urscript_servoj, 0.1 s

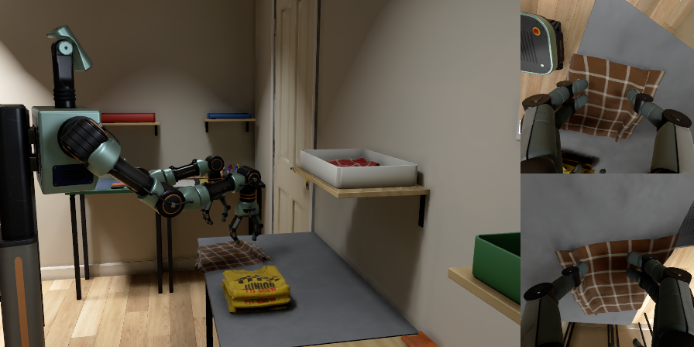R joints 44 -10 59 -2 -102 -167, 634 -137 873, 0 9 -100, -99 12 1, 50, tips 0 -34 146, 12 33 147, -12 33 147. L joints 44 -9 59 -2 -103 -167, 634 127 875, 0 -8 -100, 99 13 -1, 50, tips 0 34 145, 12 -33 146, -12 -33 147. Torso joints 723. Base. Camera -114 -1593 1413, 48 86 -18, 87 -48 1
servoj([0.7755, -0.1692, 1.0243, -0.0361, -1.7843, -2.9103]) # right
rq_move(154) # right
set_thumb([0.000, -0.034, 0.146]) # right
set_index([0.012, 0.033, 0.147]) # right
set_middle([-0.012, 0.033, 0.147]) # right
servoj([0.7759, -0.1657, 1.0263, -0.0305, -1.7894, -2.9068]) # left
rq_move(153) # left
set_thumb([0.000, 0.034, 0.145]) # left
set_index([0.012, -0.033, 0.146]) # left
set_middle([-0.012, -0.033, 0.147]) # left
set_torso([0.723])
set_base([0.000, 0.000, 0.0000])

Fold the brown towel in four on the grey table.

servoj([0.7681, -0.1752, 1.0400, -0.0425, -1.7910, -2.9094]) # right
set_index([0.012, 0.033, 0.146]) # right
servoj([0.7675, -0.1631, 1.0436, -0.0290, -1.7967, -2.9094]) # left
set_base([0.000, 0.000, 0.0002])
